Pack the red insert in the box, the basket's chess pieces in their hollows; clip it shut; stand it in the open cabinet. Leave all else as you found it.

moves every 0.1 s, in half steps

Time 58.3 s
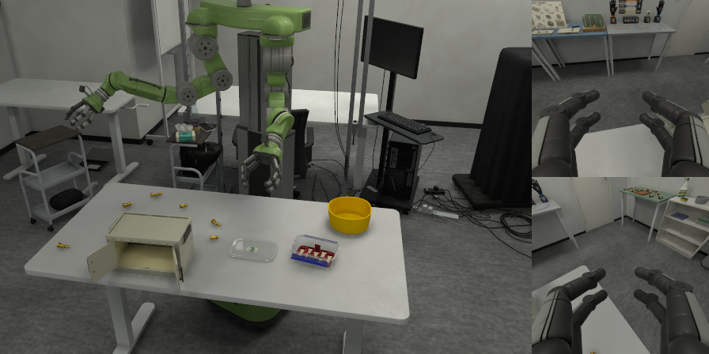C528 R301684721436554445435500576040t518472647i518528646m482528647r482472646e412672779 L495683584469553421407500536060t518538647i518463646m482463646r482537646e514676706

hold
hold
L496512509499512484500t500498500i500502500m500502500r500498500
L487528520497526466500t500493500i500506500m500506500r500494500
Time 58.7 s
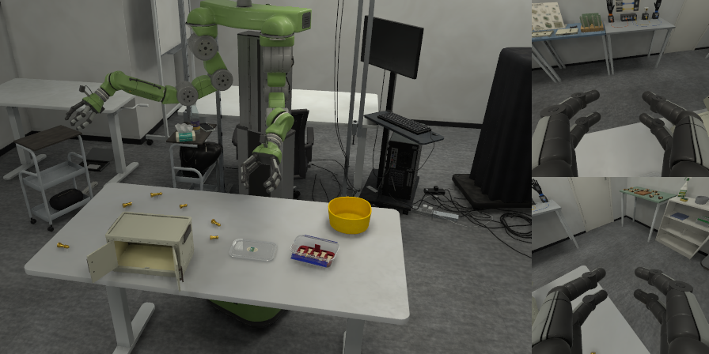C528 R301684721436554445435500576040t518472647i518528646m482528647r482472646e412672779 L495684585469554422408504539060t518538647i518463646m482463646r482537646e514676706

L477544531495538448500t500490500i500505500m500505500r500495500
L473552536495544439500t500494500i500507500m500507500r500493500
L471556540495550432500t500492500i500510500m500510500r500490500
L471554540495552432500t500493500i500512500m500512500r500488500
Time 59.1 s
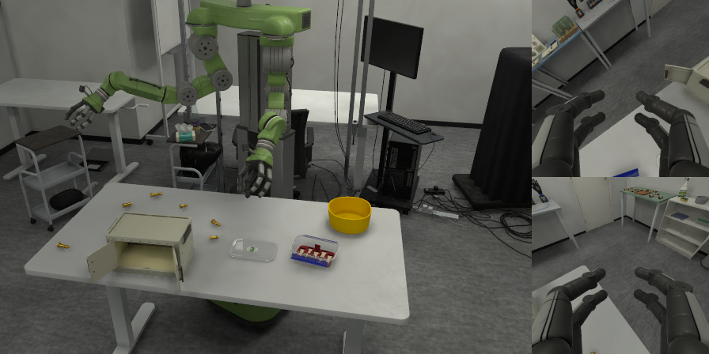C528 R301684721436554445435500576040t518472647i518528646m482528647r482472646e412672779 L489696593472565430438543565039t518527647i518472647m482472647r482528647e512678709

L471556540497554436500t500498500i500501500m500501500r500499500
L471558540497556440500t500490498i500512497m500512497r500488497
L469560541498560442500t500498500i500502500m500502500r500498500
L469556541498562442500t500496500i500504500m500504500r500496500
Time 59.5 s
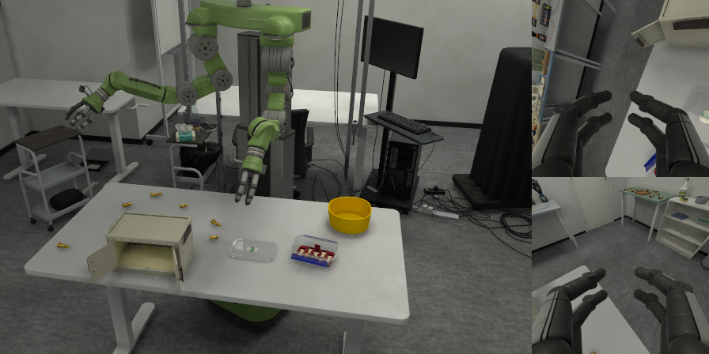C528 R301684721436554445435500576040t518472647i518528646m482528647r482472646e412672779 L482708601476576439492561579024t518520646i518480646m482480646r482520646e511681712

L469554541501562442500t500494499i500509498m500509498r500491498
L468556542502564444500t500481493i500526489m500526489r500474489
L469558544503566448500t500497499i500504499m500504499r500496499
L471558547503570453500t500506502i500492503m500492503r500508503
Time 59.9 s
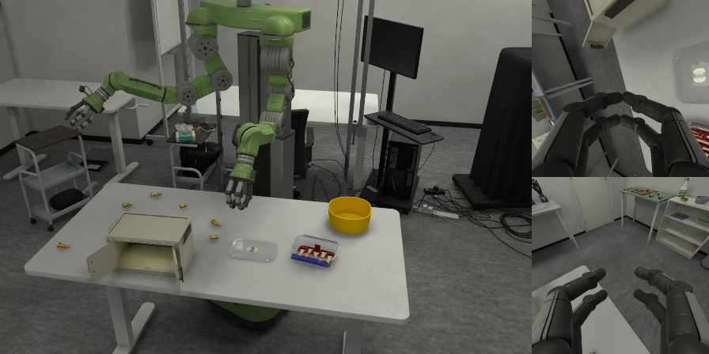C528 R301684721436554445435500576040t518472647i518528646m482528647r482472646e412672779 L476720609482584450549552570002t518511643i518493642m482492642r482508642e509683713

L471558552504572455500
L472558553505572456500
L472556553505572456500
L472556553506572458500
